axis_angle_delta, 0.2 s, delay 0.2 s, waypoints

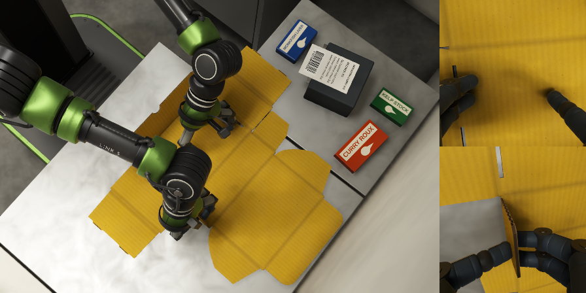R 631 -92 821, 17 21 -96, 0 98 21, 0, tips 0 -7 128, 12 7 130, -12 7 130. L 529 61 800, 25 -1 -97, -17 -98 -3, 80, tips 0 48 144, 12 -47 147, -12 -50 145. Base. Camera 764 -189 2030, -16 19 -97, 76 65 1

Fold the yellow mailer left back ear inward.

right position: -2.2 0.0 1.3; rotation: -0.29 0.93 -0.20 0.2; thumb: 0.0 1.0 -0.7; index: 0.0 -0.8 -0.5; middle: 0.0 -0.9 -0.5
left position: -0.5 0.3 -1.8; rotation: 0.92 0.10 0.39 0.9; gripper: 7.7; thumb: 0.0 -0.1 0.1; index: 0.0 0.0 0.0; middle: 0.0 0.4 0.1
base: 0.0 0.1 0.0
